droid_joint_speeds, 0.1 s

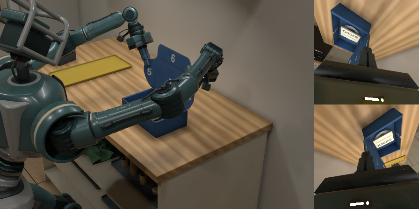R joints 109 30 -102 58 129 -80 -44, 600 -146 176, 6 48 -87, -95 30 10, 2. L joints 92 29 -67 58 103 -93 -38, 599 146 178, 6 -49 -87, 95 29 -10, 2. Torso joints 258. Base. Camera -385 -1276 964, 51 70 -50, 81 -59 0

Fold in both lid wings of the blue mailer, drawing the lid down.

[0.18, 0.24, -0.14, 0.68, -0.28, 0.50, 0.95, 1.00, -0.05, 0.28, -0.01, 0.71, -0.22, 0.33, 0.95, 1.00, 0.000, 0.000, 0.000, 0.00]
